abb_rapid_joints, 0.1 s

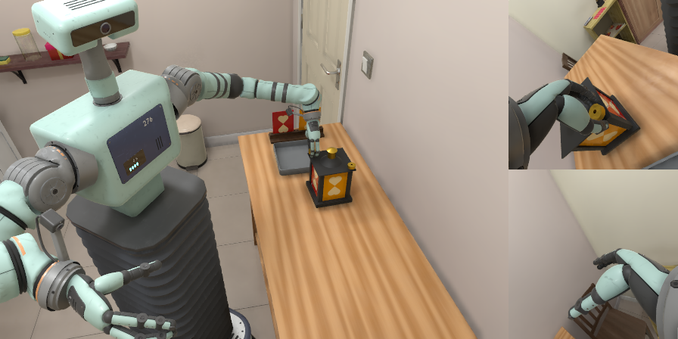R joints 3 77 25 127 -131 56 -86, 446 -340 582, 61 74 -27, 77 -63 1, 81, tips 13 -10 103, 18 89 104, 3 90 105. L joints -11 64 11 79 126 -86 -51, 308 544 178, -1 0 -100, -64 76 0, 34, tips 12 -16 105, 20 -63 105, 6 -63 105. Torso joints 426. Base. Camera 709 -501 1008, -41 65 -63, 87 49 -6
T_ROB_R: MoveAbsJ [2.9,76.9,24.9,126.7,-131.4,55.6,-86.0], vmax, fine, tool0;
T_ROB_R: g_MoveTo 80.6;
T_ROB_R: Set_thumb [12.6,-10.3,103.3];
T_ROB_R: Set_index [17.8,89.0,104.3];
T_ROB_R: Set_middle [3.4,89.6,105.3];
T_ROB_L: MoveAbsJ [-11.3,63.8,10.5,78.9,125.9,-85.6,-50.6], vmax, fine, tool0;
T_ROB_L: g_MoveTo 34.1;
T_ROB_L: Set_thumb [12.4,-16.0,104.6];
T_ROB_L: Set_index [19.9,-62.6,105.4];
T_ROB_L: Set_middle [5.5,-62.7,105.1];
Set_torso [425.8];
Set_base [0.0,0.0,0.0];

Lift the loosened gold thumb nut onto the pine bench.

T_ROB_R: MoveAbsJ [2.8,76.8,24.8,126.7,-131.4,55.6,-86.1], vmax, fine, tool0;
T_ROB_L: MoveAbsJ [1.1,65.3,1.5,67.5,136.6,-107.6,-64.8], vmax, fine, tool0;
T_ROB_L: g_MoveTo 34.3;
T_ROB_L: Set_thumb [12.5,-15.8,104.6];
T_ROB_L: Set_middle [5.5,-62.8,105.1];
Set_base [0.1,-0.1,0.0];
